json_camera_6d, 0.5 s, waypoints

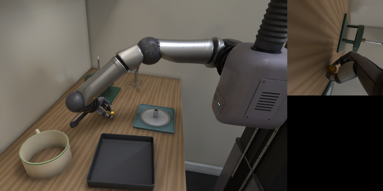R -140 76 773, 64 55 53, -23 -53 82, 14, tips 14 21 105, 12 59 105, 6 37 56, -8 35 50. Base. Camera 1359, 7 -85 -52
{"arm": {"position": [-0.140, 0.076, 0.773], "rotation": [-0.735, 0.645, 0.211, -0.227, -0.526, 0.819], "gripper": 0.014, "thumb": [0.014, 0.021, 0.105], "index": [0.012, 0.059, 0.105], "middle": [0.006, 0.037, 0.056], "ring": [-0.008, 0.035, 0.050]}, "base": [0.000, 0.000, 0.000]}

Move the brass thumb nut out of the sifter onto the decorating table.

{"arm": {"position": [-0.140, 0.080, 0.775], "rotation": [-0.718, 0.659, 0.223, -0.227, -0.525, 0.820], "gripper": 0.015, "thumb": [0.013, 0.020, 0.105], "index": [0.012, 0.060, 0.105], "middle": [0.006, 0.037, 0.056], "ring": [-0.008, 0.035, 0.050]}, "base": [0.000, 0.000, 0.000]}
